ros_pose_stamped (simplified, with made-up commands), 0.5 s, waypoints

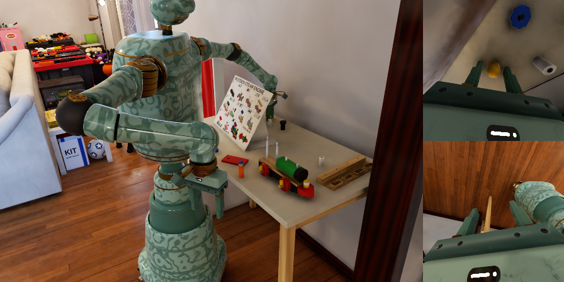R 320 -467 181, 0 0 -100, -96 26 0, 68. L 352 641 16, 1 -1 -100, -26 -97 1, 46. Base. Camera 561 -1125 711, -28 86 -43, 96 28 -6
right_pose: {position: {x: 0.3204, y: -0.4669, z: 0.1810}, orientation: {x: -0.606, y: 0.795, z: -0.001, w: 0.001}}
right_gripper: {position: 0.0683}
left_pose: {position: {x: 0.3523, y: 0.6413, z: 0.0158}, orientation: {x: 0.991, y: -0.132, z: 0.003, w: 0.003}}
left_gripper: {position: 0.0459}
base: {forward: 0.0000, left: 0.0000, turn_left: 0.000}

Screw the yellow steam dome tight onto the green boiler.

right_pose: {position: {x: 0.3201, y: -0.4669, z: 0.1811}, orientation: {x: -0.606, y: 0.795, z: -0.001, w: 0.001}}
left_pose: {position: {x: 0.3519, y: 0.6416, z: 0.0139}, orientation: {x: 0.991, y: -0.132, z: 0.003, w: 0.002}}
left_gripper: {position: 0.0059}
